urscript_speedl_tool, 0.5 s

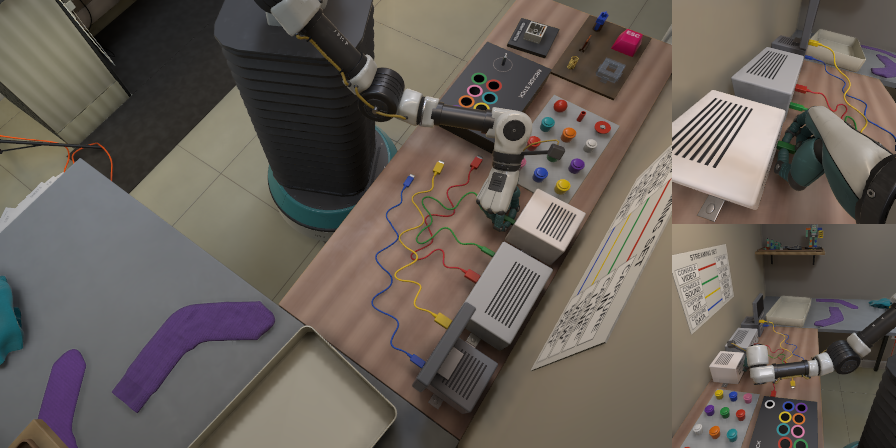R 315 983 435, 34 89 -32, -64 -4 -77, 1, tips 17 35 106, 19 57 108, 7 45 63, -10 43 56, -22 42 50. Base. Camera 1012, -8 91 42, 100 9 0

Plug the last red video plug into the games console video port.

speedl(in_tool([-0.021, 0.005, -0.061, 0.00, 0.00, 0.00]), a=5)
rq_move(235)
set_thumb([0.000, -0.005, -0.001])
set_index([-0.003, 0.012, 0.000])
set_middle([0.000, -0.002, 0.012])
set_ring([0.000, -0.003, 0.009])
set_little([-0.001, -0.002, 0.006])
set_base([0.001, 0.000, 0.000])
